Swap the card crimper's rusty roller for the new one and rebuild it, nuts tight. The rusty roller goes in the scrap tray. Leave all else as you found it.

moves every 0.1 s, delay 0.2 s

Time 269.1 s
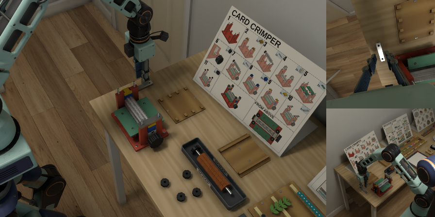C551 R477761490500600500552500415032e431627450

hold
hold
R500505500
R500510500500499500500
R500514500
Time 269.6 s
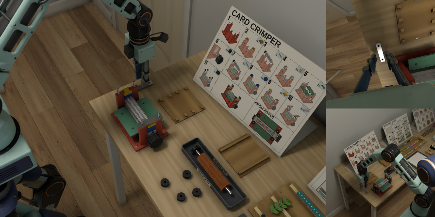C551 R477762490500600500552500415032e431628450

R500514500
R500512500
R500507500
R500503500
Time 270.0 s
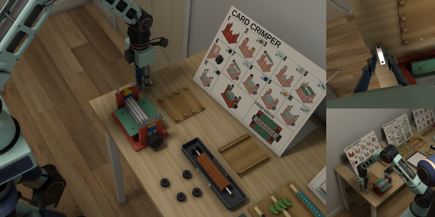C551 R477768490500600500553500415032e433631452

R500501500
hold
R500500500500500500468
hold
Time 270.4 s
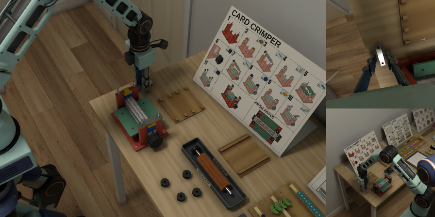C551 R477770490500600500553500415032e434632452

hold
hold
hold
hold
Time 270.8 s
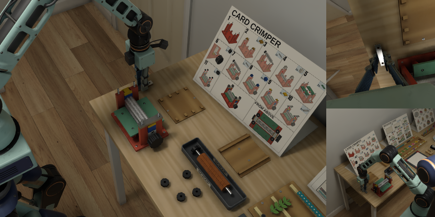C551 R477770490500600500553500415017e434632452

hold
hold
R500491500
R500480500
R500469500
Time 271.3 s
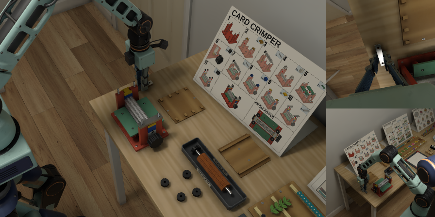C551 R477770490500600500553500415017e434632452

R500463500
R500458500
R499458498
R497460493
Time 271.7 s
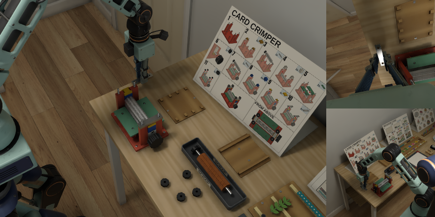C551 R477757490500600500553500415017e430625448

R494462485
R488470472
R483483461
R482494458
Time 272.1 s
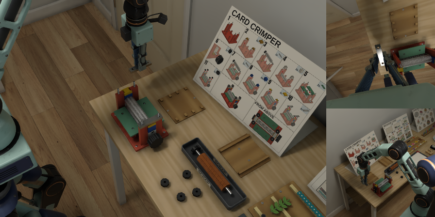C551 R476739487500600500553500415017e423616441

R482499458
R486500469
R492500481
R497500492
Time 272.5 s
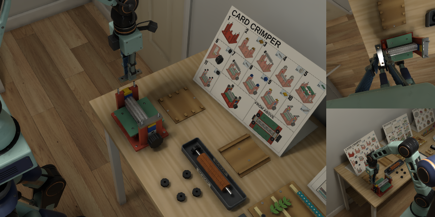C551 R468735469500600501553500415017e414607429

hold
R500500500500501500500
hold
hold
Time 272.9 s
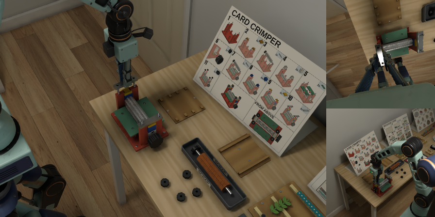C551 R466735464500600500553500415017e412605427

R500501499
R500503499
R500504499
R500505500
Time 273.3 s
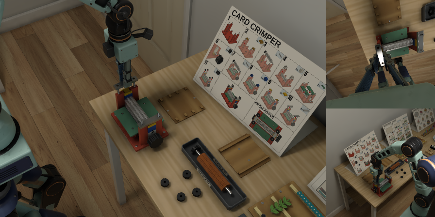C551 R466735464500600500552500415017e412605427

R500505500
R500505500
R500505500
R500505500
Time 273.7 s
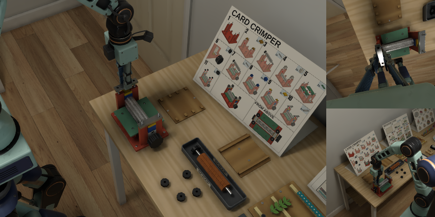C551 R466738464500600500552500415017e414606427

R500505500
R500506500
R500506500
R500505500
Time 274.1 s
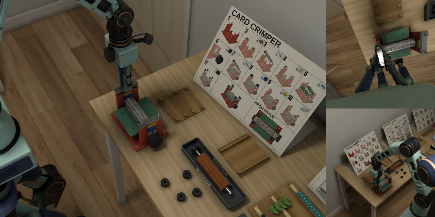C551 R466740464500600500552500415017e415607428

R500505500
R500505500
R500503500
hold
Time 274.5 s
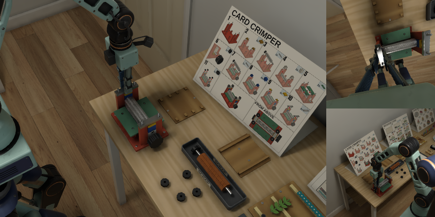C551 R466743464500600500552500415017e416608429

hold
R500500500
hold
hold
hold
R500500500500500500515
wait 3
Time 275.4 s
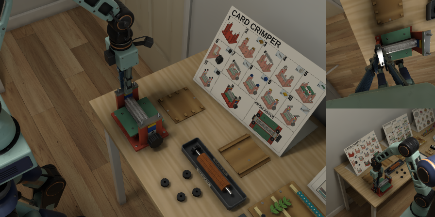C551 R466743464500600500552500415017e416608430

hold
hold
R500493500
R500485500
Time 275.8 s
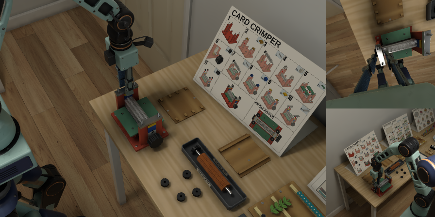C551 R466743464500600500552500415032e416608430

R500480500
R501481499500500500508
R503487494
R506496486
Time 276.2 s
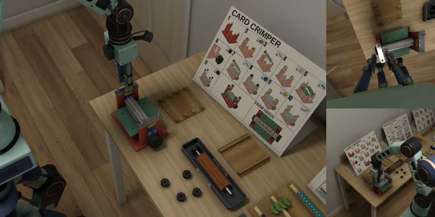C551 R466736464500600500552500415032e414606427

R512500473
R517501462
R520501454
R522500450
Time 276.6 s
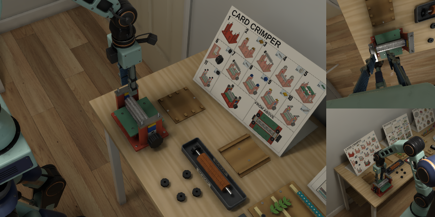C551 R470734455500600500552500415040e412604424

R523500448
R523500448
R523501448
R522503449
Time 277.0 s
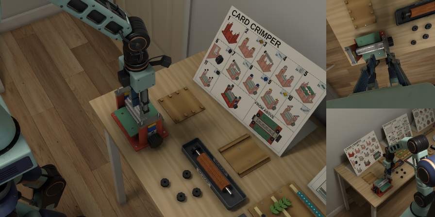C551 R479734433500600501552501415040e416604417

R523513448
R523525448
R521534453499500499500
R518538459
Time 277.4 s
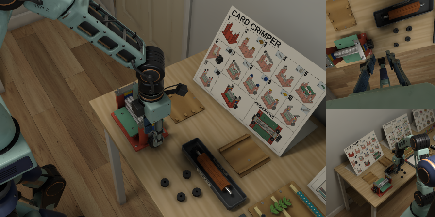C551 R489738410499600501552501415040e423607410

R512537472499500499500
R507534484
R504526494
R501518499
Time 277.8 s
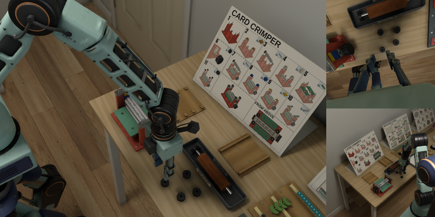C551 R496754394499600501552501415040e438616404

R500510501
hold
hold
R500500500
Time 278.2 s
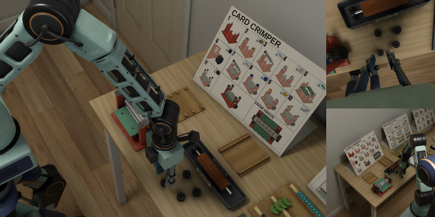C551 R496761394500600500552500415040e443621403

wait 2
R500505500
R500510500
R500513500
R500514500
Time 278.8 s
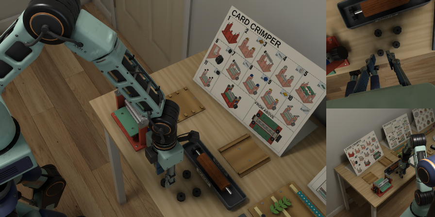C551 R496762394500600500552500415040e444621403

R500511500
R500508500
hold
hold
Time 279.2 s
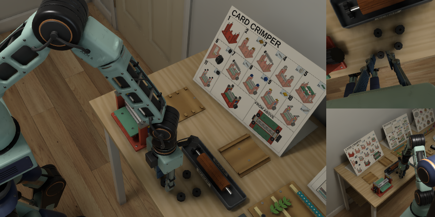C551 R496768394500600500552500415040e447625402

R500500499500500500460
hold
R500500500
hold
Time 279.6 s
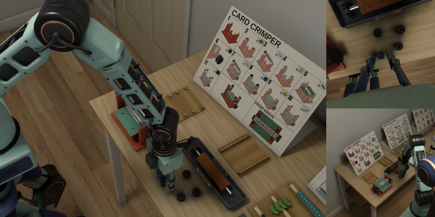C551 R496769394500600500552500415038e447625402

hold
hold
hold
hold
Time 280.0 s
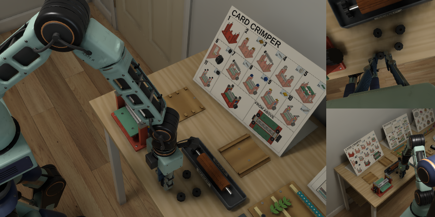C551 R496769394500600500552500415024e447625402

R500493500
R500484500
R499473500
R499464500500499500500
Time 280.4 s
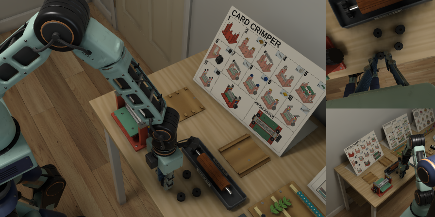C551 R496768394500600500552500415023e447625402

R498459503500492500500
R496460508500483501500
R492460515499469501500
R488462522499456500500
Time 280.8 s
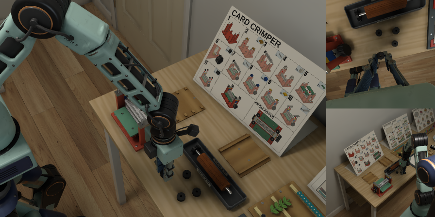C551 R496753394501600500557500418023e438616403

R484470529499449500500
R481481534500446501500
R480492536500446501500
R480498537500445500500
